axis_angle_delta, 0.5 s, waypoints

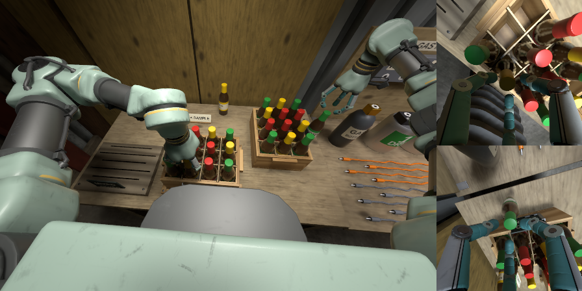R 611 -432 225, 0 0 -100, -70 71 0, 42, tips 0 -29 146, 25 14 147, -25 15 147. L 329 120 205, 12 1 -99, 97 -23 11, 44, tips 0 30 146, 28 -16 146, -24 -14 146. Base. Camera 99 4 628, 57 4 -82, 7 -100 0

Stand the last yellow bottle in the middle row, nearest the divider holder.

right position: 0.0 0.0 0.0; thumb: 0.0 0.1 0.0; index: 0.0 0.0 -0.1; middle: 0.1 -0.1 0.0
left position: 5.1 -1.3 5.7; rotation: -0.29 -0.38 0.88 8.6; gripper: 4.9; thumb: 0.0 0.2 0.0; index: 0.1 -0.1 0.1; middle: -0.3 -0.2 0.0
base: 0.0 0.0 0.0
